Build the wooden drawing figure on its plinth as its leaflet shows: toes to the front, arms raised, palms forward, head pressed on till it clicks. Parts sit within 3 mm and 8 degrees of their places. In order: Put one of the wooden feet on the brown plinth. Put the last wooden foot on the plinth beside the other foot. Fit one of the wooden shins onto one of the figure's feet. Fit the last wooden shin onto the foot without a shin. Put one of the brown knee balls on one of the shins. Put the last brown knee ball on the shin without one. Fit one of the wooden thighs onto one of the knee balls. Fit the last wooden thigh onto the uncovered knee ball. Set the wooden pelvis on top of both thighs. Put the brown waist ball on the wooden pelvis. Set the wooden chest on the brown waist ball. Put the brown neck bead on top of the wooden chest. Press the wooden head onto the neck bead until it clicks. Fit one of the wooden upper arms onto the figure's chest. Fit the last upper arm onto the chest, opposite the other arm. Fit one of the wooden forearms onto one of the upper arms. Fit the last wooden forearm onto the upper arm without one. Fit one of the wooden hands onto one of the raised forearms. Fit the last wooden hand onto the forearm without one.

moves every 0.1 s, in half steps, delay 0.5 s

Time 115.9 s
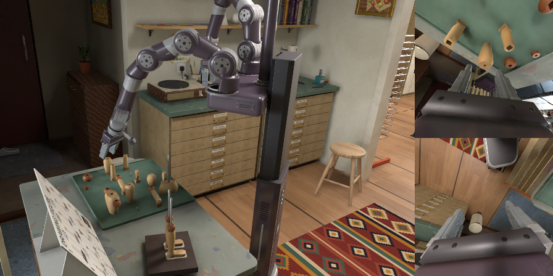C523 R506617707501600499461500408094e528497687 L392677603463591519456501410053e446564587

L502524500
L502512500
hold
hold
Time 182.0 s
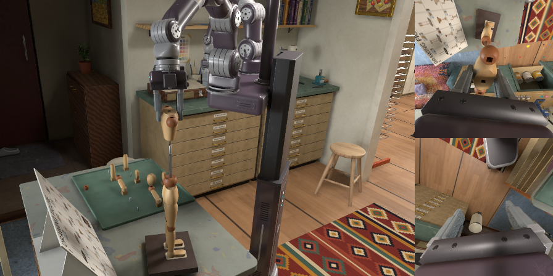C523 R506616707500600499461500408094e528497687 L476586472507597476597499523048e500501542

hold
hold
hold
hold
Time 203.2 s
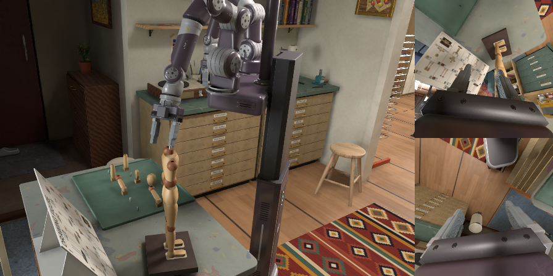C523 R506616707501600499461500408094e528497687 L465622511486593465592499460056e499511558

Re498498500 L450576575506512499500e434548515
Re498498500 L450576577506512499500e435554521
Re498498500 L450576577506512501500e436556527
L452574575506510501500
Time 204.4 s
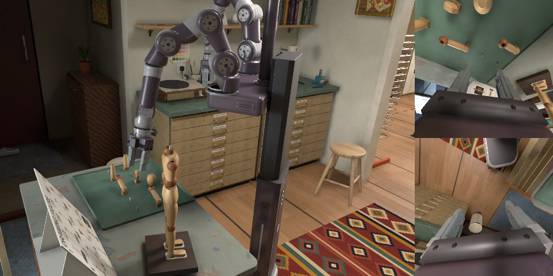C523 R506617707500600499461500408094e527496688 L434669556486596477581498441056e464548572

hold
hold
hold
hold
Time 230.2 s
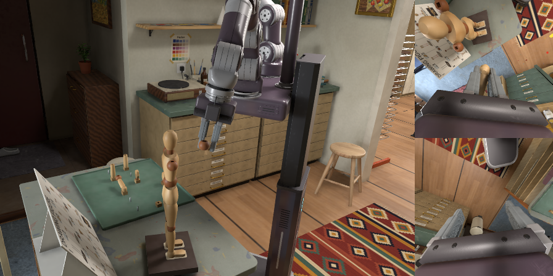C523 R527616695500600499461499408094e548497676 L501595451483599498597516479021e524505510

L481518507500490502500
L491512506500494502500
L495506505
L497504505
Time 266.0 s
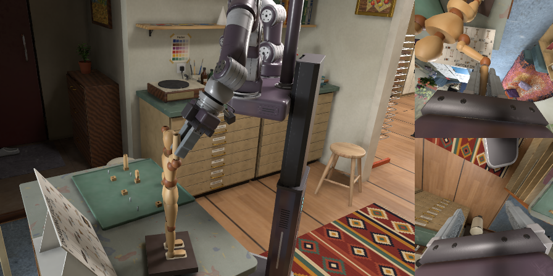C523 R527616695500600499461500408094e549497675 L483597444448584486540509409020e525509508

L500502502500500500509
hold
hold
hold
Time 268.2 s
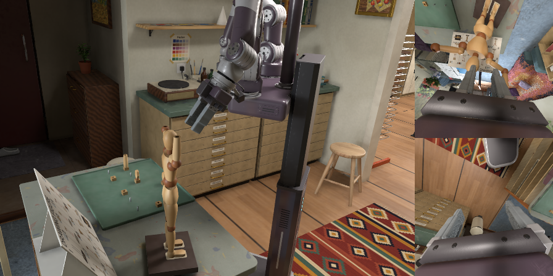C523 R527616695500600499461500408094e549497675 L490588472447584484541509409036e530493531

L417510583501528494500
L421514584501528494500
L424520588501528494500
L426526588499528494500
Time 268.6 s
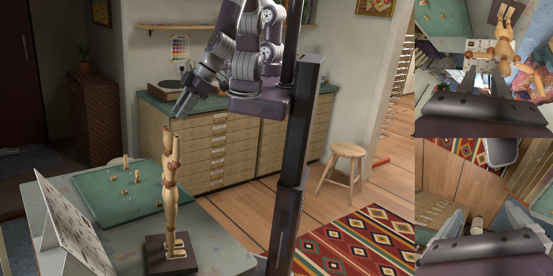C523 R527617695500600499461500408094e549497675 L478587492450586491529507405036e527489542

L428534587499526494500
L432538587499524494500
L438544588499524494500
L442548587499524496500
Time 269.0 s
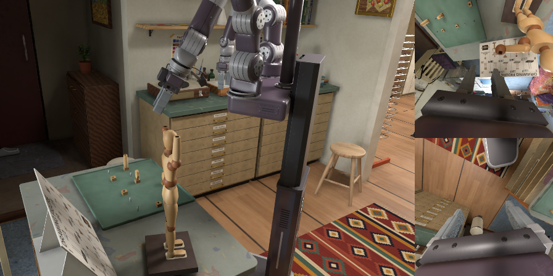C523 R526617695500600499461500408094e549497675 L461589509455589500510506401036e520489545

L446554586499522496500
L450560588497522496500
L454564587497522496500
L456566585497520496500
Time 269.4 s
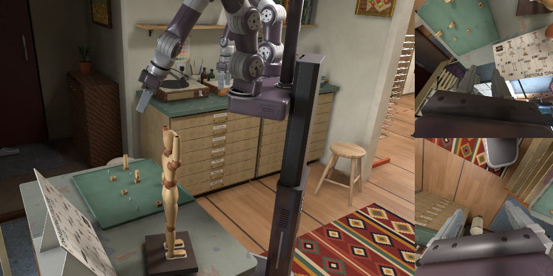C523 R526617695500600499461500408094e549497675 L446596526461592507492504400036e509492547

L459568582498520498500
L461570582498520498500
L465574583497518496500
L469576582497518496500
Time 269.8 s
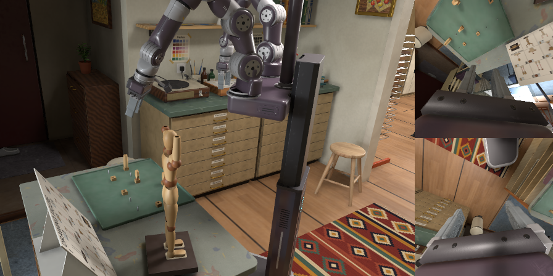C523 R526617695500600499461500408094e549497675 L434607544467594511477503403036e495499551

L471578582498518498500
L473578580498518498500
L475580579498518498500
L477582579498516498500
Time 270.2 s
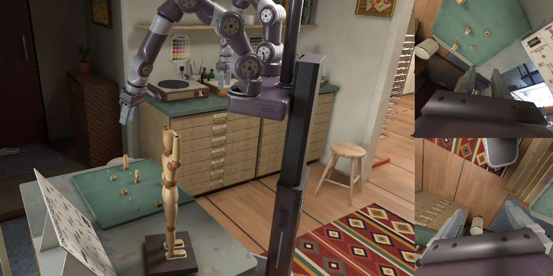C523 R526617695500600499461500408094e549497675 L425621561472595514463502407036e481509558

L477582579498516498500
L479582579498516498500
L481584578498516498500
L483584578498516498500
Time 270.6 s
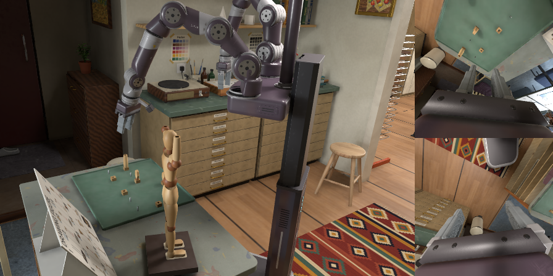C523 R526617695500600499461500408094e549497675 L419637578477596514452501412036e470523567

L482584576498516500500
L484584572498516500500
L488578561498512500500
L490566548500510500500
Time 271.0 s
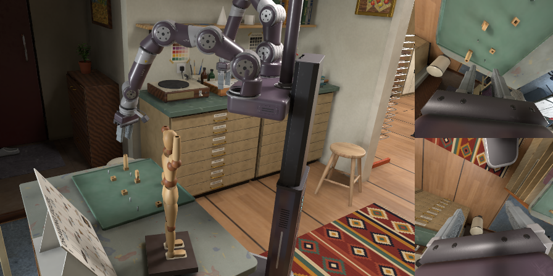C523 R526617695500600499461500408094e549497674 L414654593481597514442501419036e463540578

L495546529
L498530513
L501516504500500502500
L500510500
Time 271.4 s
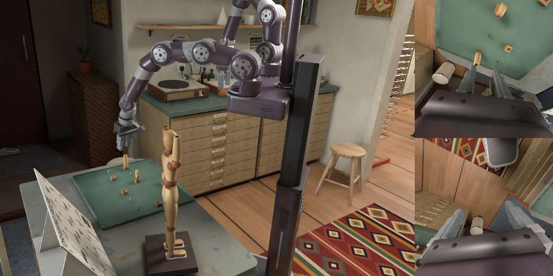C523 R526617695500600499461500408094e549497674 L411672609485598514433500426036e461561588

L500508500
hold
hold
L502502500
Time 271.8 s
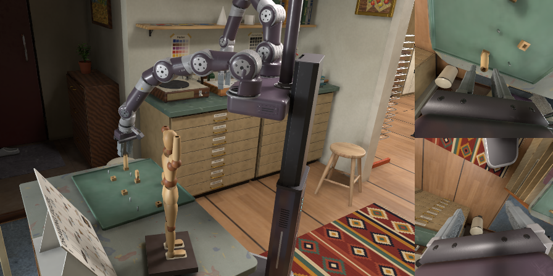C523 R526617695500600499461499408094e549497674 L409682615487598514430500429036e462576591

hold
hold
hold
hold
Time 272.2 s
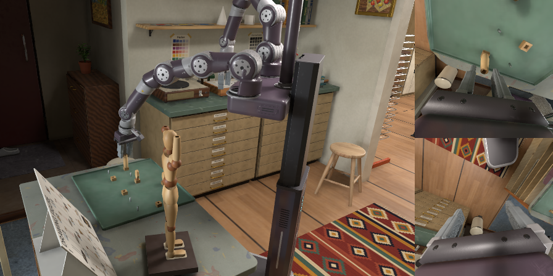C523 R526617695500600499461499408094e549497675 L409683616486598514430500429036e463578591

hold
L501502496
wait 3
L504518497
L506536497
L505546495
L502544498
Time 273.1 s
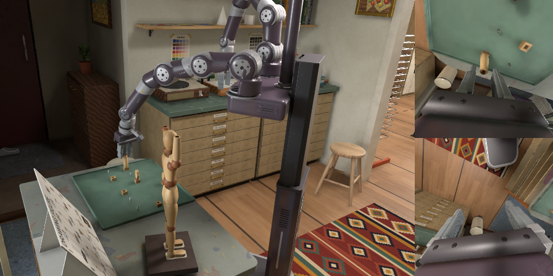C523 R526617695501600499461499408094e549497675 L409684615486598514430500429036e463578591

L500536498
L502526500
L500514500
L502506500
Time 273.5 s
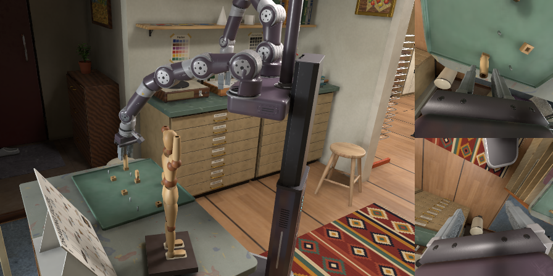C523 R526617695500600499461499408094e549497675 L409686615486598514430500429036e463582591

hold
L502500500500500500478
hold
hold
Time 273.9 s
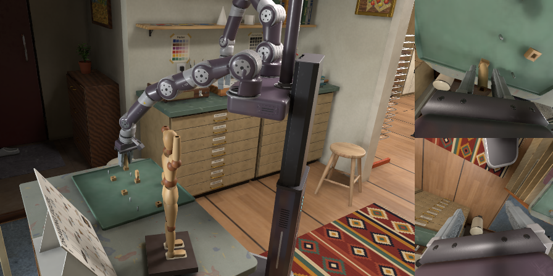C523 R526617695500600499461499408094e549497674 L409695615486598514430500429036e466592589

L502502498
hold
L500494498
L500486498
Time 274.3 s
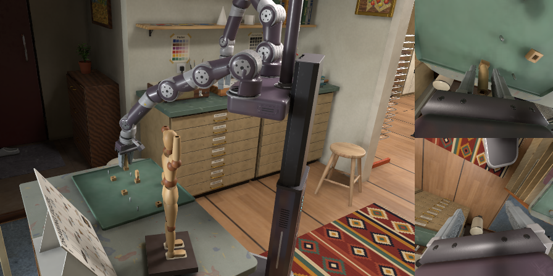C523 R526617695500600499461499408094e549497675 L410695615486598514430500429031e467594589

L500472498
L502462498
L502458498
L504466499
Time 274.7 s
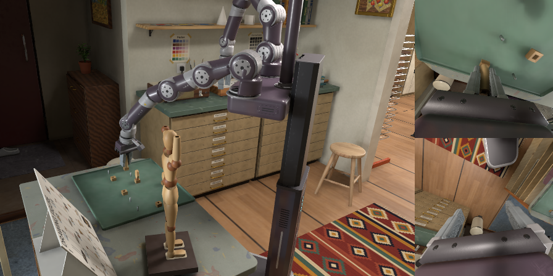C523 R526617695500600499461499408094e549497675 L410695615486598514430500429020e467594589

L502478500
L502490500
hold
hold
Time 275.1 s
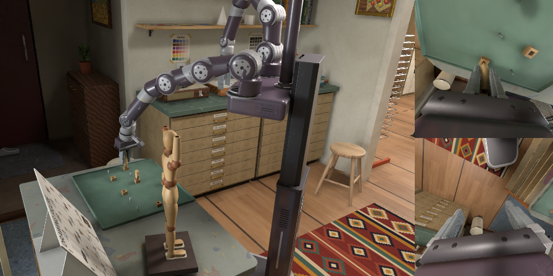C523 R526617695501600499461499408094e549497675 L409690615486598514430500429020e464585590

L503474495
L506448489500498500500
L518430464500490500500
L534430437498482500500
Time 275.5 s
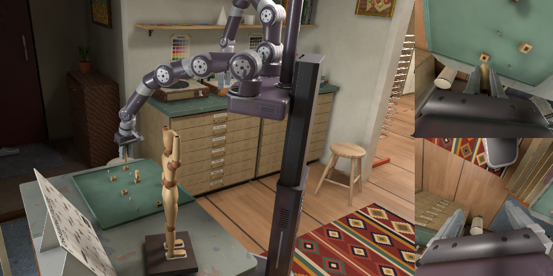C523 R526617695501600499461499408094e549497675 L409685615486598514430500429020e463579591

L543428418498476500500
Re502500500 L546432411498474498500e500394462
L546434411498474498500
L546434411496474499500
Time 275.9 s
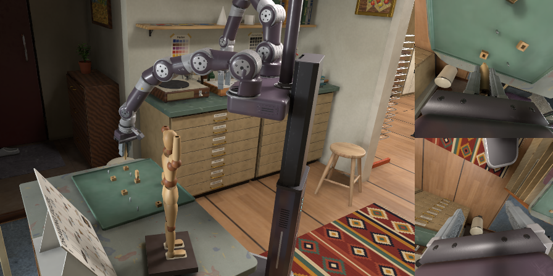C523 R526617695501600499461500408094e549497675 L410680614486598514430500428020e462572591

L548436411496472499500
L548434411498472498500
L549434408498474498500
L551434408498474498500
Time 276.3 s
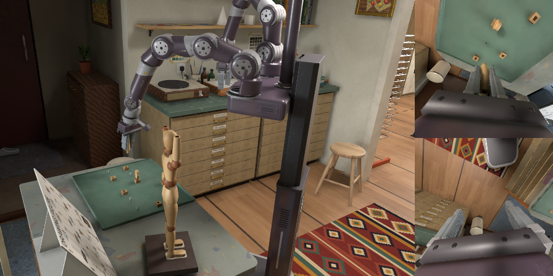C523 R526617695501600499461499408094e549497674 L417665599483598511442499419020e461549584

L551436408498474498500
L549438408498474498500
L549436408498474498500
L549436408496472499500
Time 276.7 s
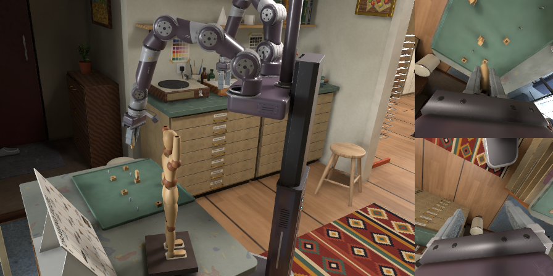C523 R526617695501600499461499408094e549497674 L425651582481598506459497409020e465531574

L549436408496472499500
L549436408498474498500
L547432409498474498500
L547432409498472498500
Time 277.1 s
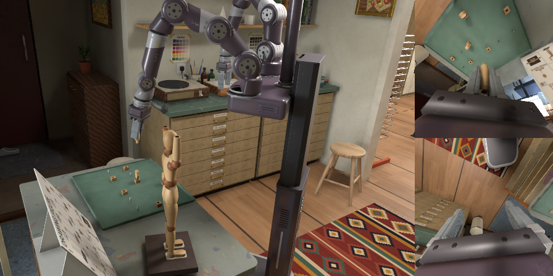C523 R526617695501600499461499408094e549497675 L435636564480598501476496403020e473516563

L547432409495472497500
L548432411495474497500
L548432411495474497500
L550434412498474498500
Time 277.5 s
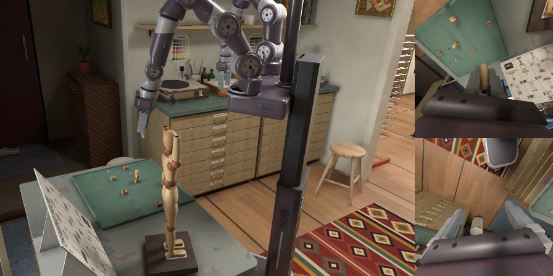C523 R526617695501600499461499408094e549497675 L444622546481598496495495400020e484503554

L550434412498472498500
L548436415497474496500
L543446420495476497500
L535462433495480497500
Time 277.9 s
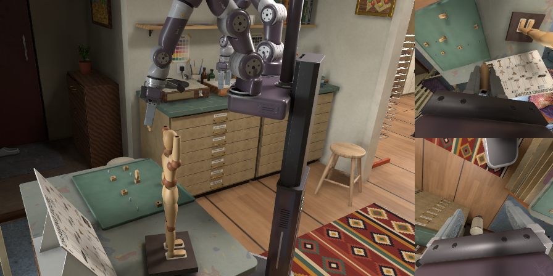C523 R526617695501600499461499408094e549497675 L453608528483598491513493401020e499494548

L523484458498486498500
L511504480
L505512493
L504510497500498500500
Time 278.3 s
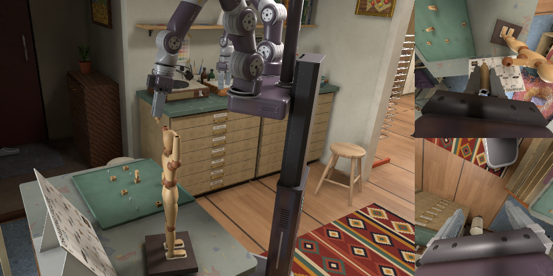C523 R526617695500600499461499408094e549497675 L463594510485598487531493405020e511489546

L504506499
L504504499
hold
L502502500
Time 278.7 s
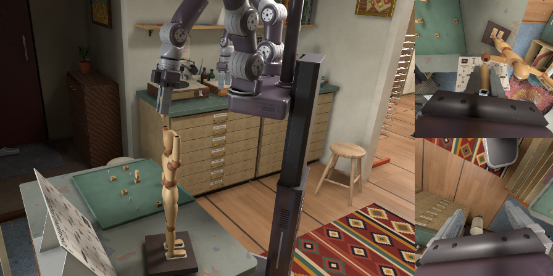C523 R527617695500600499461500408094e549497675 L468590500488598485541491409020e514488544

hold
hold
hold
hold
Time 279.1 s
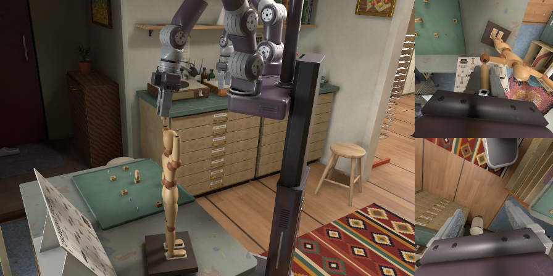C523 R526617695500600499461500408094e549497675 L468591500488598485541491409020e513488543

hold
L503502504
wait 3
L502502500
L504504501500500502500
L506508501
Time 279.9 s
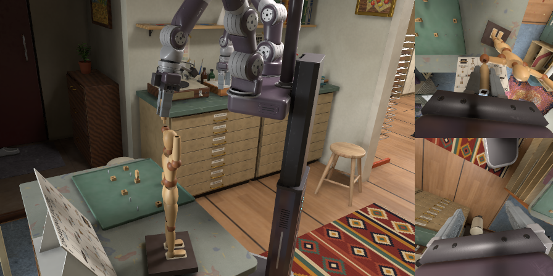C523 R526617695500600499461500408094e549497675 L468591500488598485541491409020e513489543

L506508501501500504500
L504510499
L504510499
L502512502
L502512502
L502514500
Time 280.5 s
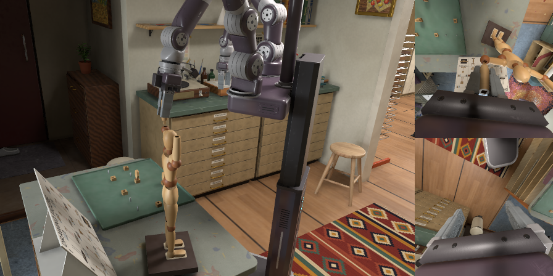C523 R526617695500600499461500408094e549497675 L468592500487598485541492409020e513489543

L502514500500500502500
L502512502
L502512502
L502510502
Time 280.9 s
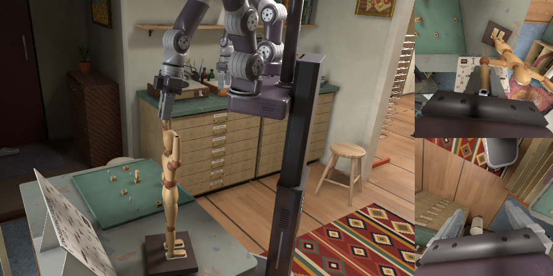C523 R526617695500600499461500408094e549497675 L469594500486598485542492409020e513489542

hold
hold
hold
L502502500500500500510
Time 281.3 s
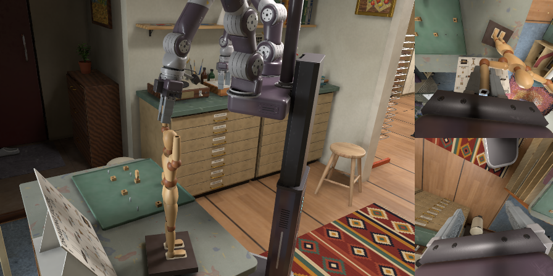C523 R526617695500600499461500408094e549497675 L469596500485598485542493409020e512490541

L502502500500500500509
hold
hold
hold
hold
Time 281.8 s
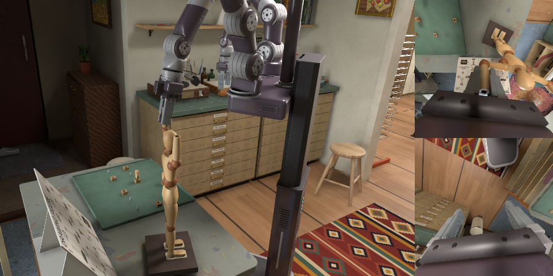C523 R526617695500600499461500408094e549497675 L469598500485598485542493409020e511490541

L522488510
L542476519500502500500
L556470533500504500500
L556478543500508502500
L525510553499520506500
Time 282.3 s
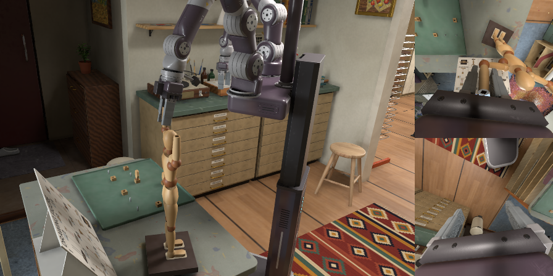C523 R526617695500600499461500408094e549497675 L469598500485598485542493409029e511490540

L483546558500530510497
L451570555500536510500
L436580551502536512500
L436582551502536512500
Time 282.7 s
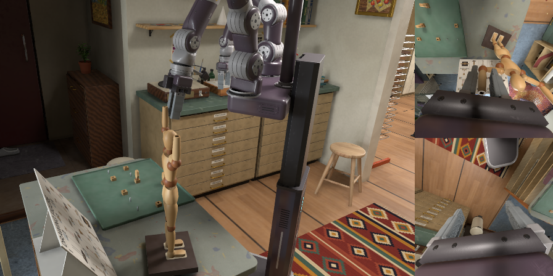C523 R526617695501600499461500408094e549497675 L477593505484598486540493409029e518487546

L438580555500536512500
L443578560502538514500
L444578564502538514500
L444578566505536515500
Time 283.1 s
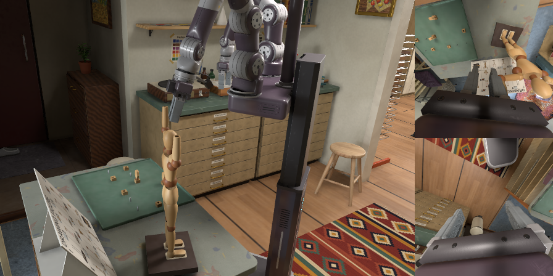C523 R527617695500600499461499408094e549497675 L473602516475596489520494402026e516488547

L445578570504536513500
Re504498497 L447578572506538513500e478584514
Re502500498 L450578575506538513500e465578508
Re500500498 L452578577508536513500e459576507
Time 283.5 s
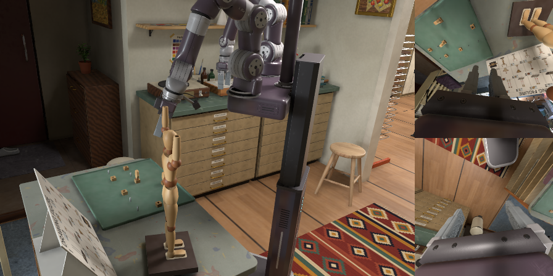C523 R526617695501600499461500408094e549497674 L460619527467594498494496400026e508503546

L457576578508536513500
L461576582508536513500e446572507
L463576583508538513500
L465578583508536511500
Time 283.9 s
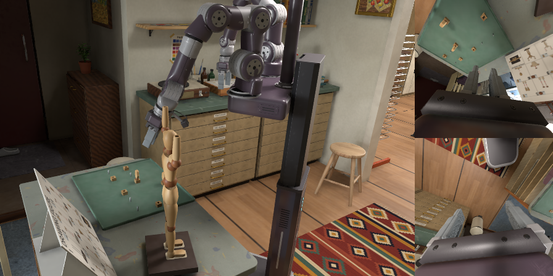C523 R527617695500600499461500408094e549497674 L448636542460591511469498405026e504522549

L470578584510536510500
L474576586510536510500
L478576583510536509500
L483570570509530507500
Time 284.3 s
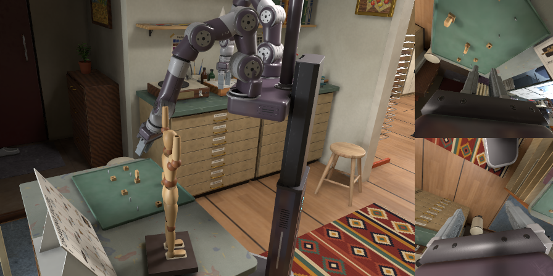C523 R526616695500600499461500408094e549497674 L439652558459587526446500416026e494537551

L487564555507522507500
L494546534505514505500
L498530514
L501516504
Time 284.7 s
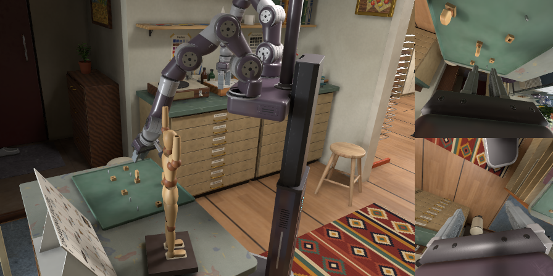C523 R526617695500600499461500408094e549497675 L432668576463583542426501433026e484555555

L502512502
L500508500
L500506500
hold
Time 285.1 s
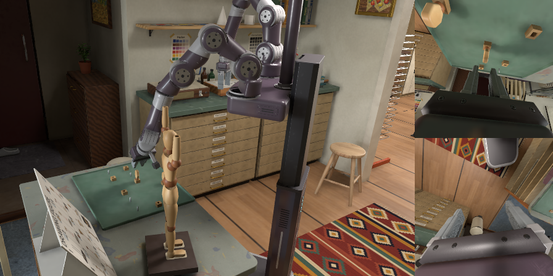C523 R526617695500600499461500408094e549497675 L430679585467580551417501445026e479571559

hold
hold
hold
hold
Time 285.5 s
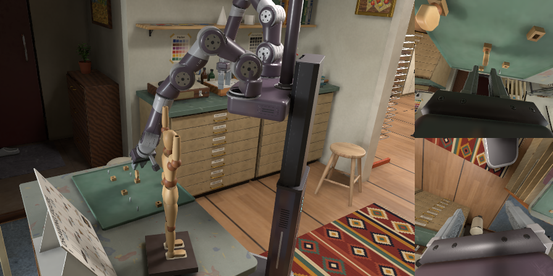C523 R526617695500600499461500408094e549497675 L430681586467579551417501445026e479574559

hold
L500518500
L500536502
L500544502
L500542500
L500536498
L502526498
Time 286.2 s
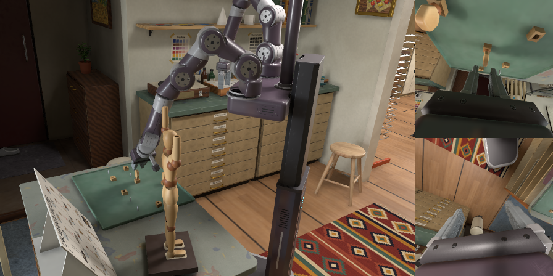C523 R526617695501600499461500408094e549497675 L430682586467579551417501444026e479574559

hold
L502504500
hold
L502502502500502500481
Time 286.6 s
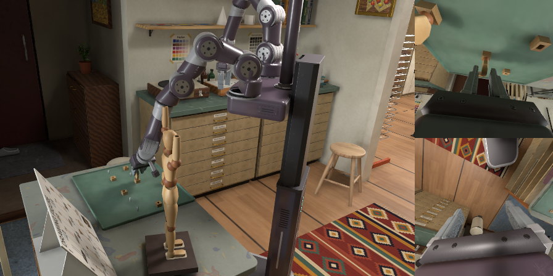C523 R526617695500600499461500408094e549497675 L429688586467579551417501445026e479582559

hold
hold
hold
L502500500
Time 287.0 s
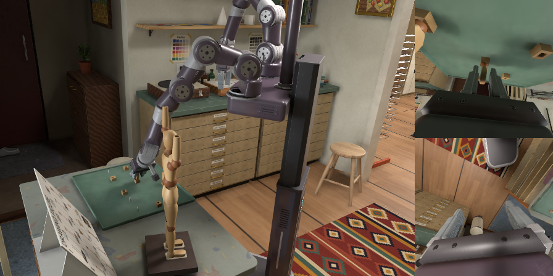C523 R526617695500600499461500408094e549497675 L429693586467579551417501445026e479585559

L502494500
L502484500
L502472500
L502464500
L502462500
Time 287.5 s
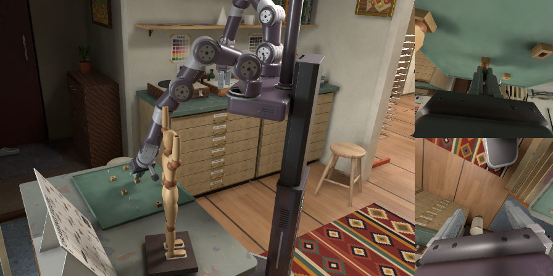C523 R526617695501600499461500408094e549497675 L429693586467579551416501445011e479585559

L502468502
L502480502
L500490500
hold
